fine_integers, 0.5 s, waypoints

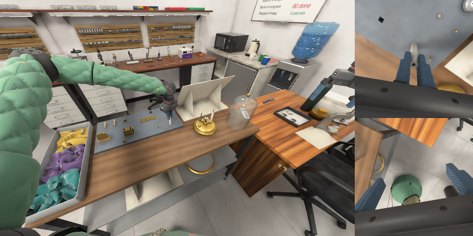R 618 -624 322, 1 0 -100, -40 -91 0, 110. L 740 95 84, 0 0 -100, 78 -63 0, 12. Base. Head 4 41. Camera 146 1 603, 75 5 -66, 7 -100 0
61756,-62384,32174,-30729,6485,-89,11000,74038,9456,8412,-28338,-13524,-3,1241,0,0,0,681,7150

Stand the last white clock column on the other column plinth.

61770,-62384,32170,-30727,6484,-91,11000,74044,9051,14870,-28327,-13518,7,740,-1,1,0,683,7147
